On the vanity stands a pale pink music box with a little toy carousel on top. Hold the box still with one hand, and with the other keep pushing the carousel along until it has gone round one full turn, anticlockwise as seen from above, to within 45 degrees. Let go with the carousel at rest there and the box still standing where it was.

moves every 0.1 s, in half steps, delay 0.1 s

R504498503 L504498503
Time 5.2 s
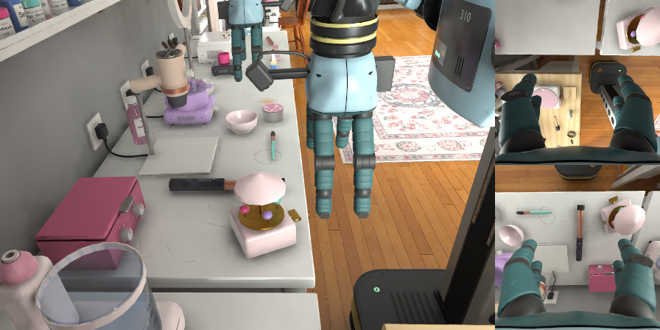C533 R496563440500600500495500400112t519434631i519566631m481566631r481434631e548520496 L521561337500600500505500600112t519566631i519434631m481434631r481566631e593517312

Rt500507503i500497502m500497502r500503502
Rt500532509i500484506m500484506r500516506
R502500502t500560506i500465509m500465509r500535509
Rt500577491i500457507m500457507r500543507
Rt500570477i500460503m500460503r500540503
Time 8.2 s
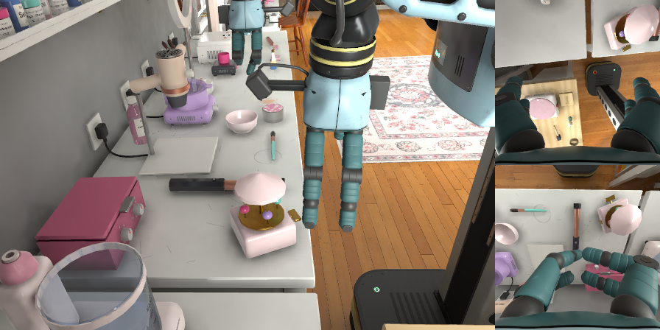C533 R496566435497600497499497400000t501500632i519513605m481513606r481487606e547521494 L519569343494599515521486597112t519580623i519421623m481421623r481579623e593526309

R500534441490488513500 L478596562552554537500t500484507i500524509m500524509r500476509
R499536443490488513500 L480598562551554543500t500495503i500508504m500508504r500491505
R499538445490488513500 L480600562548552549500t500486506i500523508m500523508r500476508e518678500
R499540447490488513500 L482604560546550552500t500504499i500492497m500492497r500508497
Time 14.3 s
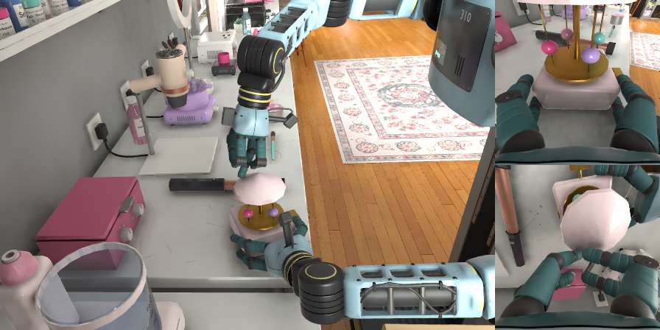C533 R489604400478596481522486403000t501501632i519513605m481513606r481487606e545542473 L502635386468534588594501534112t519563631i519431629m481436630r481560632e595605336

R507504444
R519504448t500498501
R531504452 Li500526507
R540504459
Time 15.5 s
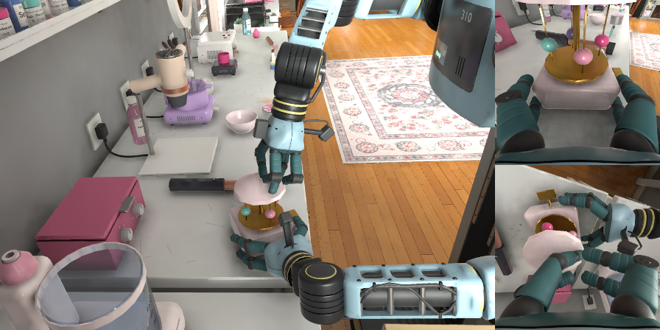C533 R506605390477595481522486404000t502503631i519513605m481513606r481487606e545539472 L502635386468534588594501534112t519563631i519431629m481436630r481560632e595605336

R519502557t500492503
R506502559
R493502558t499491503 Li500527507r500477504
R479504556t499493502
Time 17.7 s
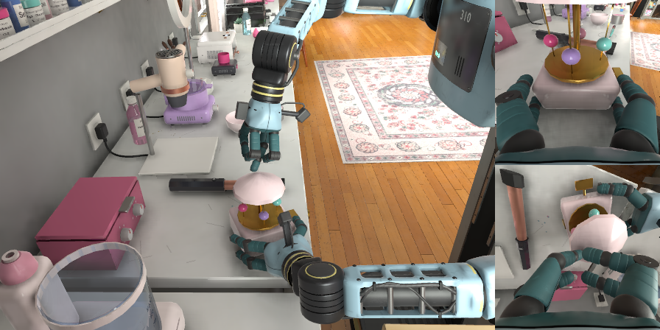C533 R496603406478596481522486403000t501503631i519513605m481513606r481487606e543537484 L502635386468534588594500534112t519565630i519428628m481434630r481562631e596605336

R513438512t500498501 L505496495t500511495i500490493m500490495r500512495
R524428517t500498501 L508490483t500511494i500488491m500490494r500514493
R533424524 L517480460i500492494m500494496r500509495
R543426530 L524470437t500501499i500501500m500499499
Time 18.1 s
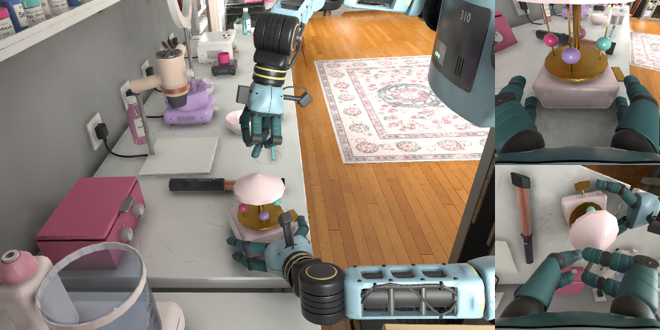C533 R498593408477595481522486404000t501501632i519513605m481513606r481487606e544531488 L502634385468534588594500534112t519576625i519419621m481425626r481574627e597604335

R548434534 L531458417i500504504
R550442537 L534448410t500498501i500506504e528466453
R544454534 L533448418
R537466527e512472530 L526452437i500503502
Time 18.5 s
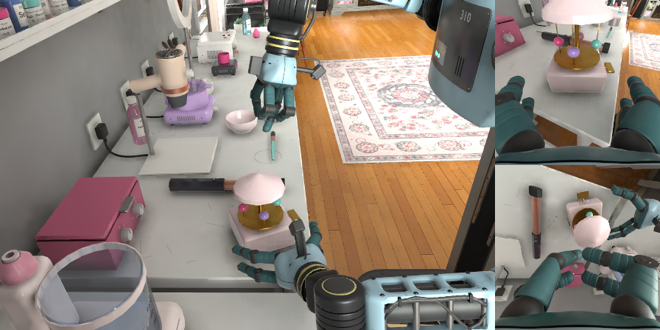C533 R505582413477595481522486404000t501501632i519513605m481513606r481487606e546525496 L507628372467534588594500535112t519575625i519423624m481425625r481575626e602599328

R528478520 L517466460
L509478479
hold
hold
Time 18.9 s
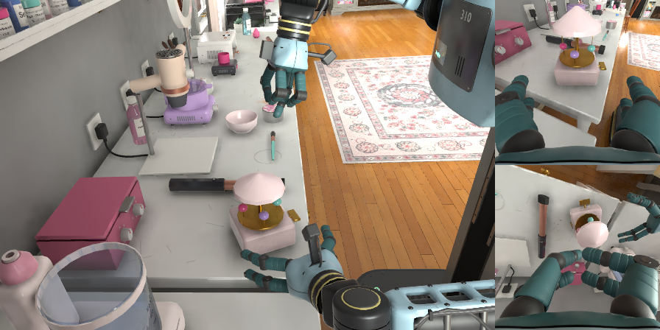C533 R509579416477595481522486403000t501501632i519513605m481513606r481487606e547522499 L510622365468534588594500534112t519575625i519425626m481425625r481575626e604597325

hold
hold
hold
hold
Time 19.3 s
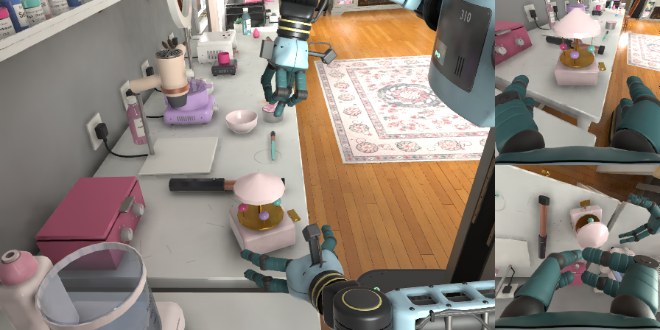C533 R509579416478596481522486403000t501501632i519513605m481513606r481487606e547522499 L510622364468534588594500534112t519575625i519425626m481425625r481575626e603597325

hold
hold
hold
hold
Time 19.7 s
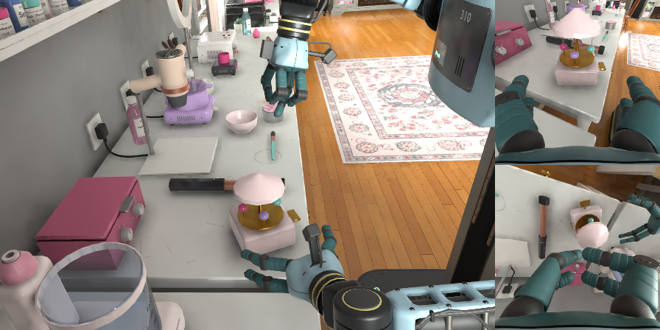C533 R509579416478596481522486403000t501501632i519513605m481513606r481487606e547522499 L510622365468534588594500534112t519575625i519425626m481425625r481575626e603597325

hold
hold
hold
hold
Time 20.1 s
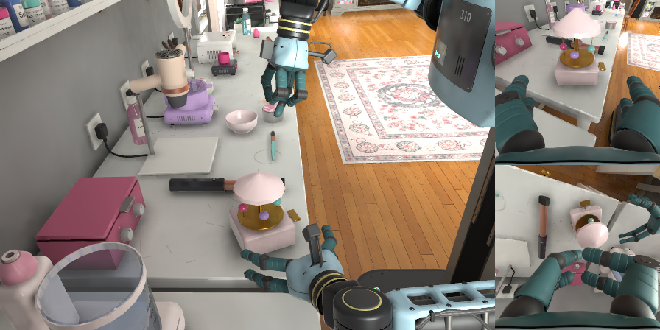C533 R509579416478596481522486403000t501501632i519513605m481513606r481487606e547522499 L510622365468534588594500534112t519575625i519425626m481425625r481575626e603597325

done
